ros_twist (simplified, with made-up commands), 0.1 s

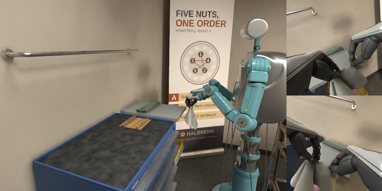R 418 5 1026, 22 42 -88, 97 0 24, 0, tips 11 48 122, 21 47 124, 4 57 127. L 418 76 1027, 23 -42 -88, -97 -1 -25, 0, tips 17 -40 125, 22 -54 126, 4 -52 126. Base. Camera 181 1424 1439, 40 -88 -24, -91 -42 -1

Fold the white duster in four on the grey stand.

right_twist: {linear: {x: -0.001, y: 0.002, z: 0.088}, angular: {x: 0.00, y: 0.00, z: 0.00}}
right_gripper: {position: 0.000}
right_thumb: {thumb_x: 0.000, thumb_y: 0.000, thumb_z: 0.000}
right_index: {index_x: 0.000, index_y: 0.000, index_z: 0.000}
right_middle: {middle_x: 0.000, middle_y: 0.000, middle_z: 0.000}
left_twist: {linear: {x: -0.001, y: 0.000, z: 0.089}, angular: {x: 0.00, y: 0.04, z: 0.00}}
left_gripper: {position: 0.000}
left_thumb: {thumb_x: 0.000, thumb_y: 0.000, thumb_z: 0.000}
left_index: {index_x: 0.000, index_y: 0.000, index_z: 0.000}
left_middle: {middle_x: 0.000, middle_y: 0.000, middle_z: 0.000}
cmd_vel: {linear: {x: 0.000, y: 0.000}, angular: {z: 0.00}}
